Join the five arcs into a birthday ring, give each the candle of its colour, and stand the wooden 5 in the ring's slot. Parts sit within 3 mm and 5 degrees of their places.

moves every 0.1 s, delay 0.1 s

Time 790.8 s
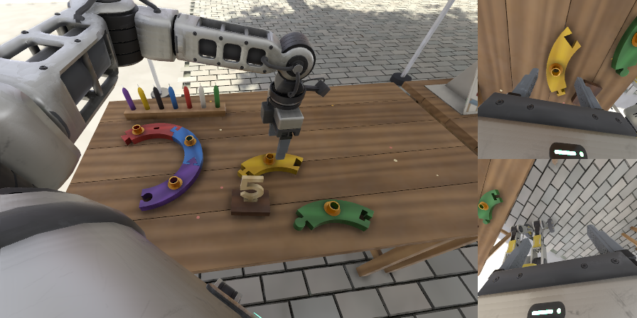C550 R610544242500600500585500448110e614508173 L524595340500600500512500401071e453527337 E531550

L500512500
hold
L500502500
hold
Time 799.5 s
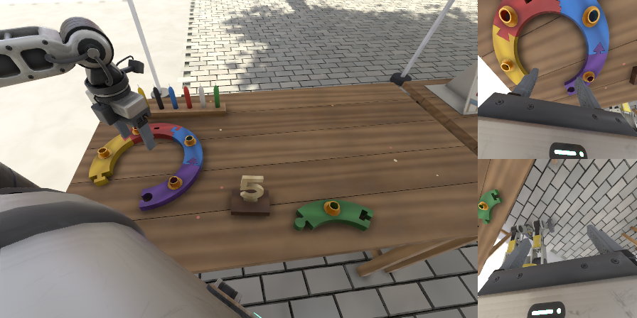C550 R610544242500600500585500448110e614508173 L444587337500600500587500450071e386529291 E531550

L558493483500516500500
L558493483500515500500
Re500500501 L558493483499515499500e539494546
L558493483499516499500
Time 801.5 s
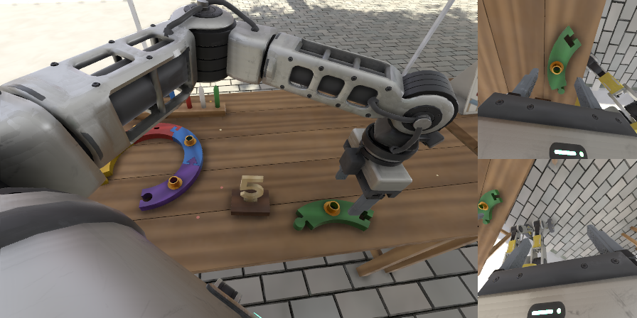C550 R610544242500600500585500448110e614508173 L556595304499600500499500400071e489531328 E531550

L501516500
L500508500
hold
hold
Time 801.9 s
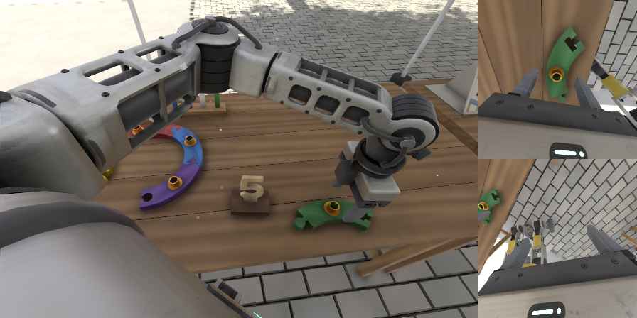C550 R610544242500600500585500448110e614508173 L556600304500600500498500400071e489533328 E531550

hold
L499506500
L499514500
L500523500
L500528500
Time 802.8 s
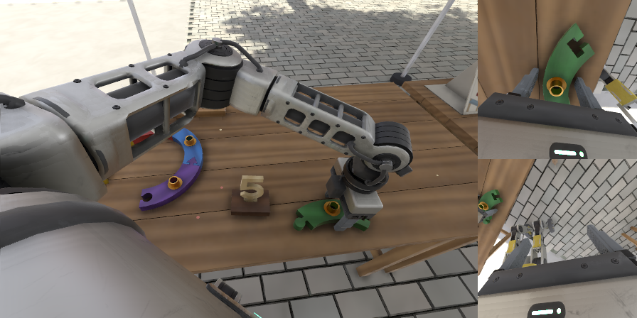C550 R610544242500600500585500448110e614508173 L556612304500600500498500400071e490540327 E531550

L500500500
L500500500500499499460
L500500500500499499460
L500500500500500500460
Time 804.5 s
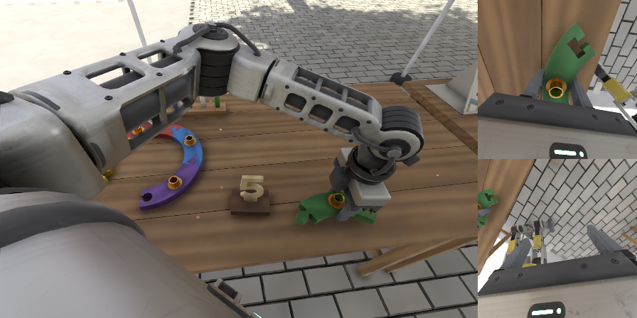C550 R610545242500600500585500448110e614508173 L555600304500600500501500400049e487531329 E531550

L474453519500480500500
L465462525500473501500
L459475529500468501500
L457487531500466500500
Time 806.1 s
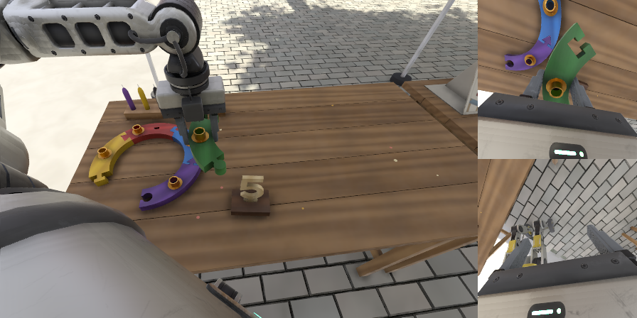C550 R610544242500600500585500448110e614508173 L474578328501600500596499527049e400526313 E531550

L441499485500473501500
L442501484500474500500
L442505483499474500500e471515429
L443510484499475501500e479514429
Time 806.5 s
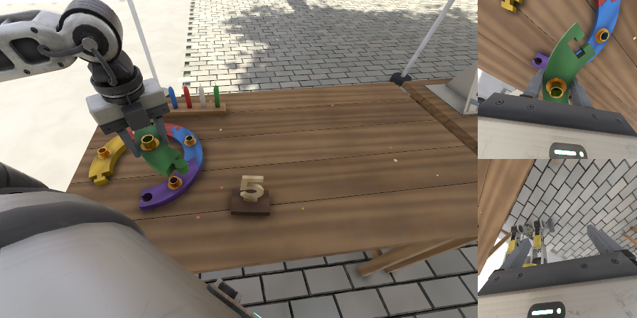C550 R610544242500600500585500448110e614508173 L449579322501600500578499563049e383531284 E531550

L447520485500477501500e487511430
L453529487500479501500e494506439
L465537490500484500500e500502458
L477539494500490500500e501500476
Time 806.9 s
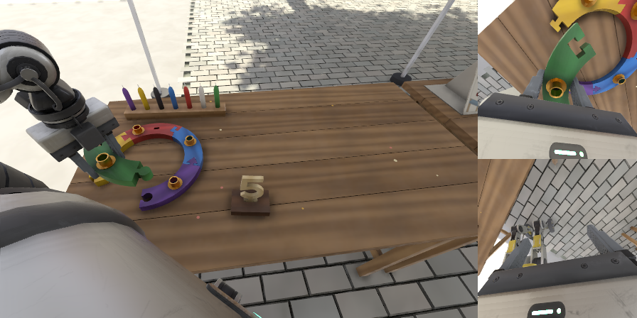C550 R610544243500600500585500448110e614508173 L429587316500600500556500583049e380534263 E531550

L489534497500495500500e500498491
L496527498e500500499
L499519499
L500512500
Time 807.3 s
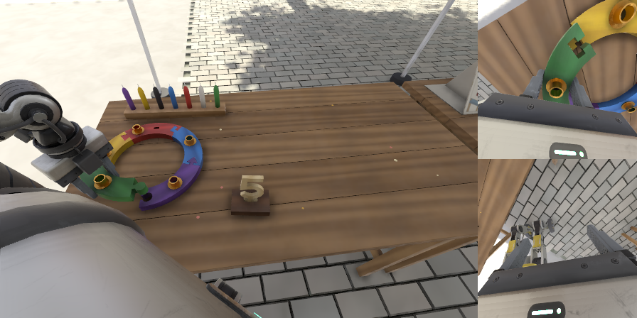C550 R610544242500600500585500448110e614508173 L423602314500600500547500588049e380534257 E531550

hold
L500501500
hold
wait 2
L500503501500499500500
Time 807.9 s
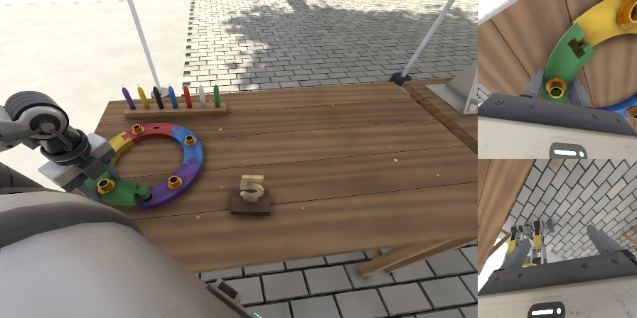C550 R610544242500600500585500448110e614508173 L423604314500600500548500588049e380534258 E531550

L499506501
L499507501
L500506500
L500507500
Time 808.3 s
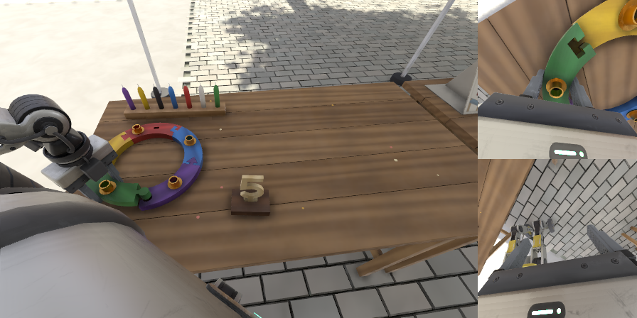C550 R610544242500600500585500448110e614508173 L422607314500600500547500588049e380534259 E531550

L500508500
L500510500
L500509500
L500507500
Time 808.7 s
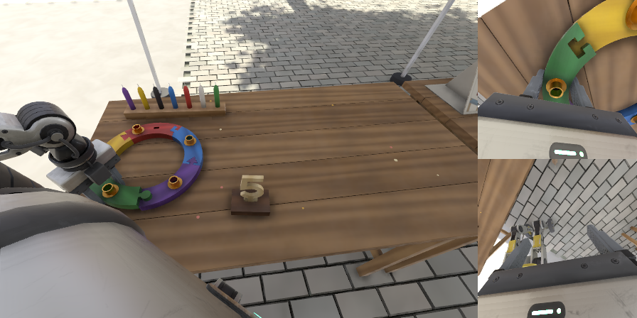C550 R610544242500600500585500448110e614508173 L423610314500600500547500588049e380534260 E531550

L500504500e500503499
L500502500
hold
hold
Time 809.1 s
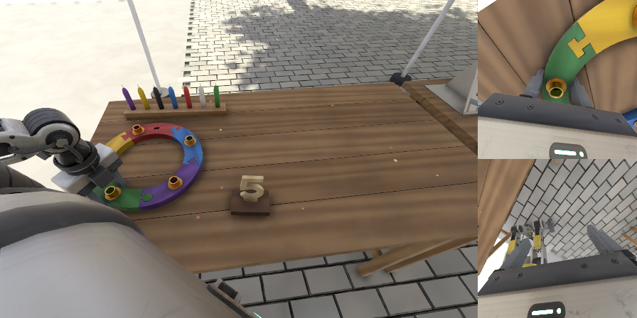C550 R610544242500600500585500448110e614508173 L422613314500600500547500588049e380535260 E531550

hold
L500501500500500500516
hold
hold
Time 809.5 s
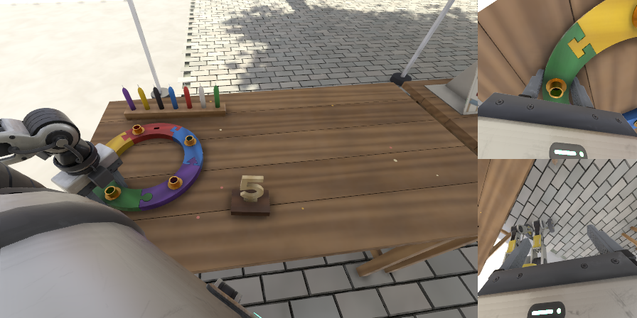C550 R610545242500600500585500448110e614508173 L422613314500600500547500588065e380535260 E531550

hold
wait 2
L500494500
L500486500
L500478500
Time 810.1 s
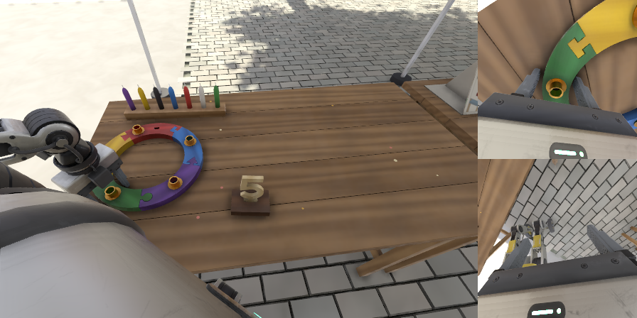C550 R610544242500600500585500448110e614508173 L422612314500600500547500588065e380535260 E531550

L500474501500500500471
L500474509500501500500e500501502
L500476520500503500500e500502515
L500477536500505500500e500501531
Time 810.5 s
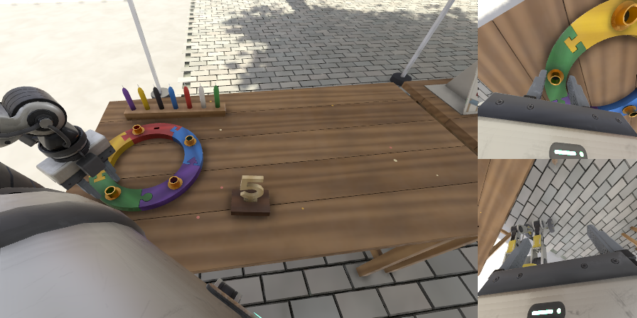C550 R610544243500600500585500448110e614508173 L422602316500600500547500588036e380534259 E531550

L500478549500507500500e503501545
L500480556500508500500
L499481558500508501500
L500482559500508501500
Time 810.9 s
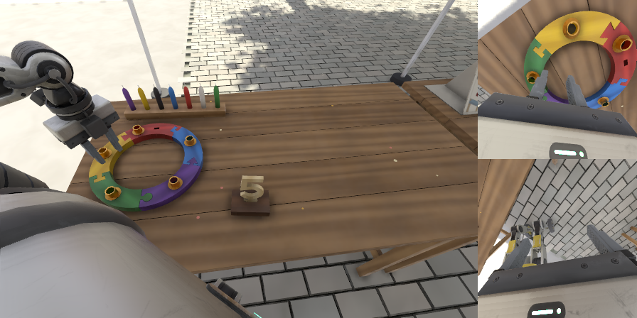C550 R610545242500600500585500448110e614508173 L422592335500600500555500583036e381534275 E531550

L500483560500508500500
L500484560501508500500
L499484560501508500500
L499484560501509500500
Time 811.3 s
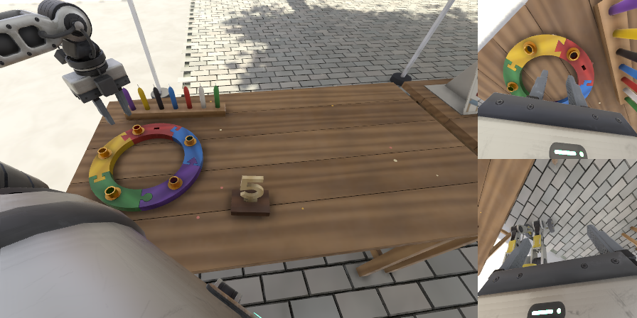C550 R610545242500600500585500448110e614508173 L422584363500600500566500575036e391528302 E531550

L499486559501508501500
L499490555501507501500
L499494548501507501500
L498501536501505501500e533493527
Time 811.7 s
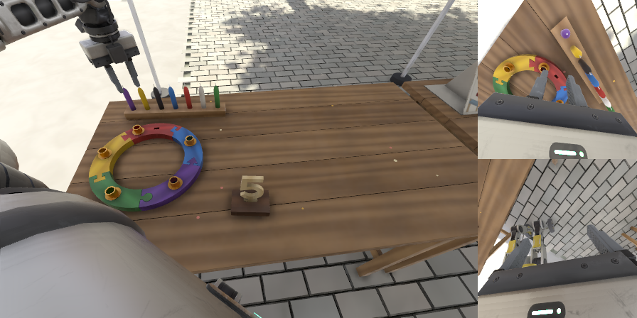C550 R610545242500600500585500448110e614508173 L422579385500600500573500568036e403526316 E531550

L498508524501503501500
L497511513
L498512504500501500500
L499507501
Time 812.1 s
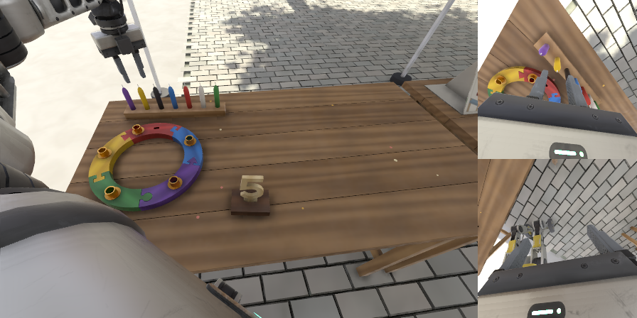C550 R610544242500600500585500448110e614508173 L422580396500600500577500564036e414524324 E531550

hold
hold
hold
L499506500
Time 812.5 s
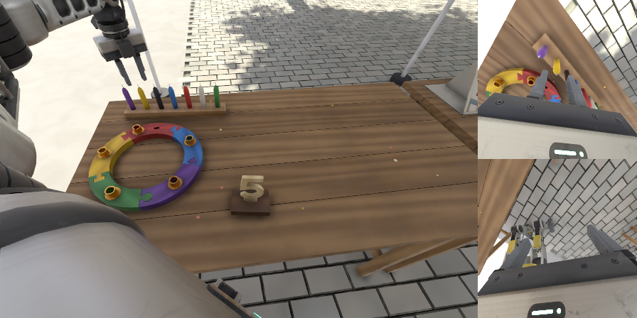C550 R610544242500600500585500448110e614508173 L422582397500600500577500563036e414525325 E531550

L500512500
L500522500
L500528500
L500529500
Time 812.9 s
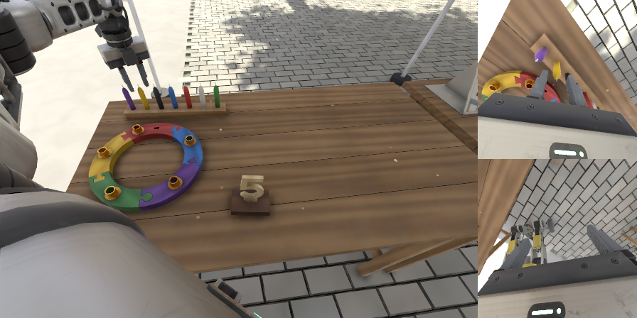C550 R610544242500600500585500448110e614508173 L422589397500600500577500563036e414526325 E531550

L500525500
L500518500
L500511500
L500505500
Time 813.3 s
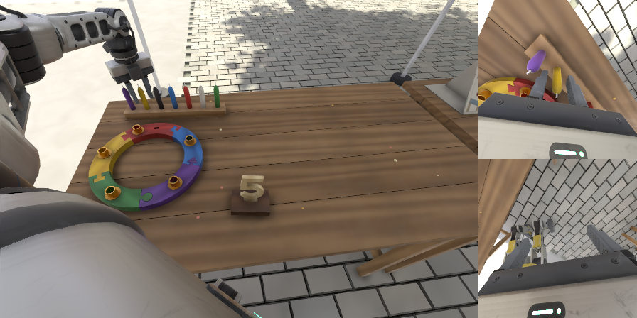C550 R610544242500600500585500448110e614508173 L422598396500600500577500563036e416530326 E531550

hold
hold
L500500500500500500463
hold
hold
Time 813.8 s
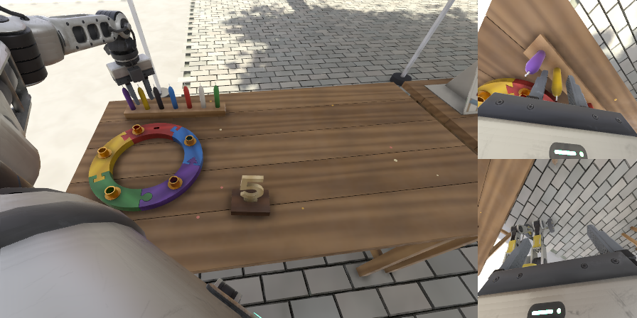C550 R610544242500600500585500448110e614508173 L422599396500600500577500563035e416531326 E531550

hold
hold
hold
L500494500
L500486500
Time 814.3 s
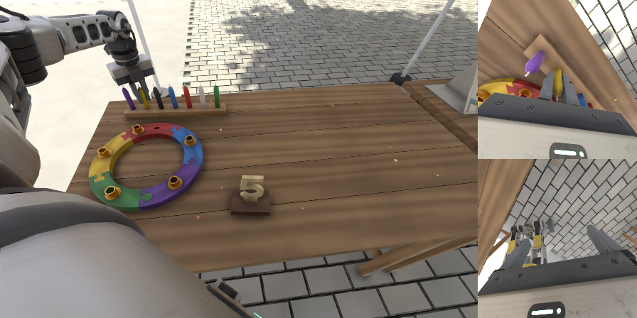C550 R610544242500600500585500448110e614508173 L422598396500600500578500563016e416530326 E531550

L499479498
L498477493
L494477479
L489480464
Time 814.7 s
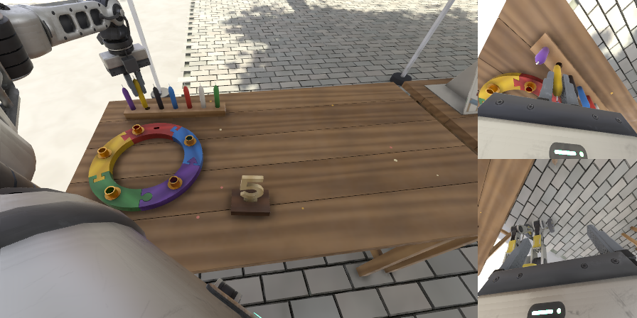C550 R610544242500600500585500448110e614508173 L421590394500600500578500563016e413528324 E531550

L484483451
L483487443
L482490439
L481492438
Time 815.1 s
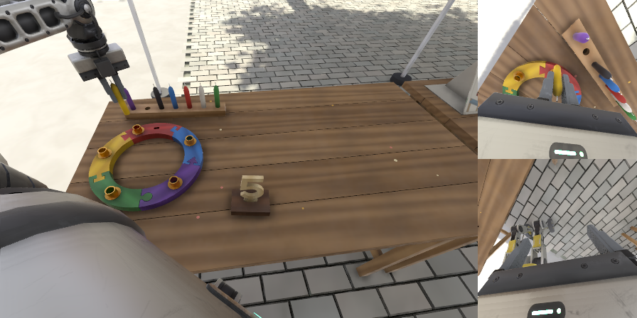C550 R610544242500600500585500448110e614508173 L415584373500600501578500563016e395528307 E531550

L482496442e475512446
L485500448e482511452
L489507462499500500500e489510463
L492512474
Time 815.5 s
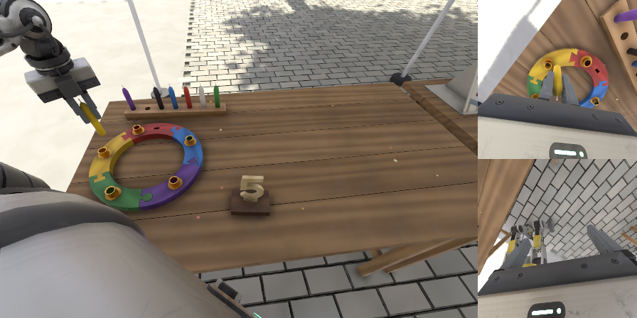C550 R610544243500600500585500448110e614508173 L407583348500600501577500563016e382533281 E531550

L496513488
L498512496
L500507500
hold
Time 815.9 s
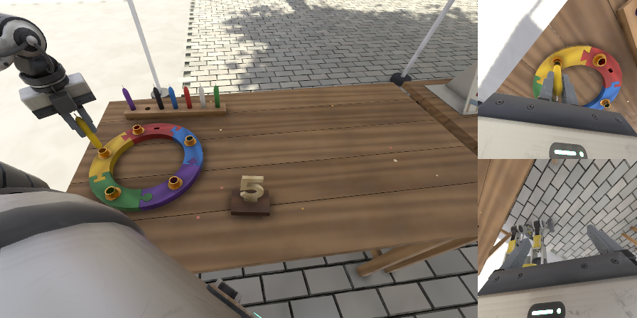C550 R610545242500600500585500448110e614508173 L406588345500600500577500563016e382534277 E531550

hold
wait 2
L500504501
L499508501
L499509501
